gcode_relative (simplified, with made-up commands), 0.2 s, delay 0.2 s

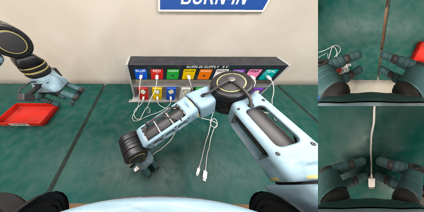R 246 58 -6, 6 -8 -99, -77 -64 1, 17, tips 19 -16 109, 19 17 109, -19 15 108, -19 -15 108. L 400 347 211, 0 0 -100, -1 100 0, 34, tips 19 25 110, 19 -25 109, -19 -25 109, -19 25 110. Base. Head 0 50. Camera 130 2 520, 64 0 -77, 0 -100 0

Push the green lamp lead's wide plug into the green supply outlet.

T1 G91 G1 X-0.1 Y-0.1 Z1.6 A0.0 B0.0 C0.0 S4.9
T1 M100 (thumb) 0.0 2.1 0.1
T1 M100 (index) 0.0 -1.4 0.0
T1 M100 (middle) 0.0 -1.0 0.2
T1 M100 (ring) 0.0 1.0 0.2
T2 G91 G1 X0.0 Y0.0 Z0.0 A0.0 B0.0 C0.0 S33.8
